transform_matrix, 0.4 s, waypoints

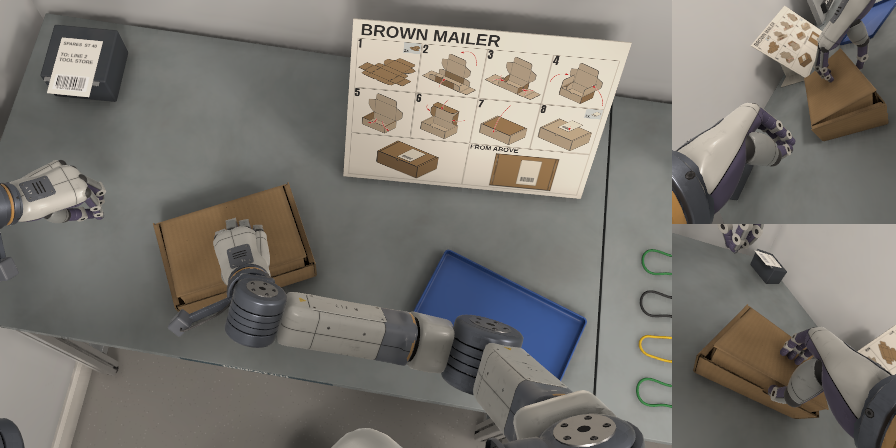R 502 67 104, 14 0 -99, 99 1 14, 53, tips 15 13 124, 21 81 125, 4 82 125, -13 79 122, -28 79 109. L 632 257 159, 5 -21 -98, -27 94 -21, 0, tips 15 -43 124, 24 -50 126, 6 -51 125, -10 -41 60, -21 -40 55. Camera 129 4 1245, 32 -9 -94, -29 -96 -1
right matrix: -0.009 0.991 0.136 0.502 1.000 0.008 0.005 0.067 0.004 0.136 -0.991 0.104; gripper: 0.053; thumb: 0.015 0.013 0.124; index: 0.021 0.081 0.125; middle: 0.004 0.082 0.125; ring: -0.013 0.079 0.122; little: -0.028 0.079 0.109
left matrix: -0.960 -0.274 0.054 0.632 -0.279 0.938 -0.205 0.257 0.005 -0.212 -0.977 0.159; gripper: 0.000; thumb: 0.015 -0.043 0.124; index: 0.024 -0.050 0.126; middle: 0.006 -0.051 0.125; ring: -0.010 -0.041 0.060; little: -0.021 -0.040 0.055

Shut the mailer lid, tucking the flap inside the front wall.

right matrix: -0.016 0.999 0.039 0.498 1.000 0.016 0.001 0.069 0.000 0.039 -0.999 0.084; gripper: 0.055; thumb: 0.015 0.012 0.124; index: 0.021 0.082 0.125; ring: -0.013 0.083 0.122; little: -0.028 0.085 0.109
left matrix: -0.960 -0.274 0.054 0.633 -0.279 0.938 -0.206 0.257 0.006 -0.212 -0.977 0.159; thumb: 0.015 -0.046 0.123; index: 0.023 -0.048 0.125; middle: 0.007 -0.049 0.125; little: -0.022 -0.040 0.055
